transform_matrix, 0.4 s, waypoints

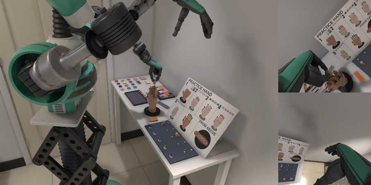R 491 13 630, 0 0 -100, 100 0 0, 96, tips 15 -12 123, 21 106 124, 4 106 125, -13 107 122, -28 104 102. L 382 403 264, -2 1 -100, -97 -24 2, 2, tips 15 -34 124, 16 -57 126, 6 -45 63, -10 -42 56, -22 -42 51. Base. Camera 336 -772 792, -4 88 -47, 100 5 1
right matrix: 0.000 1.000 -0.004 0.491 1.000 0.000 -0.001 0.013 -0.001 -0.004 -1.000 0.630; gripper: 0.096; thumb: 0.015 -0.012 0.123; index: 0.021 0.106 0.124; middle: 0.004 0.106 0.125; ring: -0.013 0.107 0.122; little: -0.028 0.104 0.102
left matrix: 0.240 -0.971 -0.024 0.382 -0.971 -0.240 0.005 0.403 -0.011 0.022 -1.000 0.264; gripper: 0.002; thumb: 0.015 -0.034 0.124; index: 0.016 -0.057 0.126; middle: 0.006 -0.045 0.063; ring: -0.010 -0.042 0.056; little: -0.022 -0.042 0.051
base: 0.000 0.000 0.000

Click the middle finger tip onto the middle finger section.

right matrix: 0.001 1.000 -0.003 0.491 1.000 -0.001 -0.002 0.013 -0.002 -0.003 -1.000 0.630
left matrix: 0.517 -0.855 -0.034 0.371 -0.856 -0.518 0.000 0.444 -0.017 0.029 -0.999 0.240; gripper: 0.000; thumb: 0.017 -0.049 0.119; index: 0.019 -0.042 0.120; ring: -0.011 -0.042 0.056; little: -0.021 -0.042 0.051
